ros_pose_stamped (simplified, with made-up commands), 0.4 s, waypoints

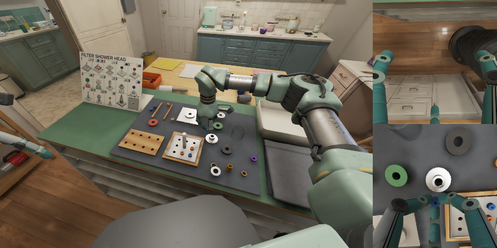R 524 -211 84, -5 -9 -99, -45 89 -5, 12, tips 0 -13 146, 13 8 146, -12 7 147. L 367 356 261, 0 0 -100, 0 -100 0, 142, tips 0 82 147, 71 -41 147, -71 -41 147. Base. Head -13 45. Camera 106 -17 555, 69 -16 -70, -22 -98 0
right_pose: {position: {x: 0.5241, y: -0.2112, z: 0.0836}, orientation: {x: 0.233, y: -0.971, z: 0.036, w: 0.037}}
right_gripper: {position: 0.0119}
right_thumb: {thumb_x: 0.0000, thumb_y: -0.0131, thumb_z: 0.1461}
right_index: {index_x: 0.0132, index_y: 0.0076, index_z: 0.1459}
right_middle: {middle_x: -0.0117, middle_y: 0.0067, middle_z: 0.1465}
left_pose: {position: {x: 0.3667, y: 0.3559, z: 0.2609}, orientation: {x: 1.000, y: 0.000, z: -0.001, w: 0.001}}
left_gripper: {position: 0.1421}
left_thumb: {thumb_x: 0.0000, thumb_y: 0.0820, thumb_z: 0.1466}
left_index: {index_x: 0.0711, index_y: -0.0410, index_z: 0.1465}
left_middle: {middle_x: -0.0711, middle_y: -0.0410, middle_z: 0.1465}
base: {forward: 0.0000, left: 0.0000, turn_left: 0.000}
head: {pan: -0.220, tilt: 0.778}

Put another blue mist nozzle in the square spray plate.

right_pose: {position: {x: 0.4907, y: -0.1418, z: 0.0665}, orientation: {x: 0.226, y: -0.974, z: 0.024, w: 0.026}}
right_gripper: {position: 0.0003}
right_thumb: {thumb_x: 0.0000, thumb_y: -0.0048, thumb_z: 0.1418}
right_index: {index_x: 0.0031, index_y: 0.0021, index_z: 0.1404}
right_middle: {middle_x: -0.0006, middle_y: 0.0002, middle_z: 0.1401}
left_pose: {position: {x: 0.3666, y: 0.3563, z: 0.2608}, orientation: {x: 1.000, y: 0.000, z: 0.000, w: 0.001}}
